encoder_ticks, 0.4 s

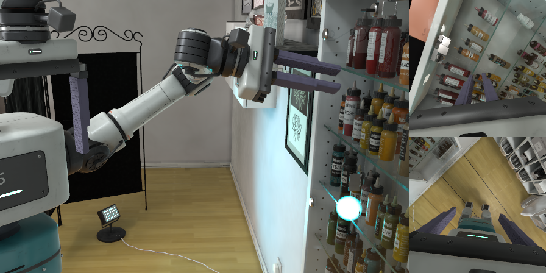R joints 154 4 -104 75 -27 101 -111, 304 23 1290, 0 0 -100, 0 -100 0, 128. L joints -28 122 60 109 -133 97 23, 522 481 1378, 67 72 -20, 32 -52 -80, 26. Torso joints 370. Camera 886 -225 1489, -67 69 -28, 72 70 0
3801,2096,866,2896,1744,3202,782,128,1729,3431,2734,3291,530,3148,2304,26,370

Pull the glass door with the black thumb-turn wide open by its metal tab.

3801,2095,866,2895,1744,3202,782,128,1684,3408,2745,3317,559,3164,2527,26,370
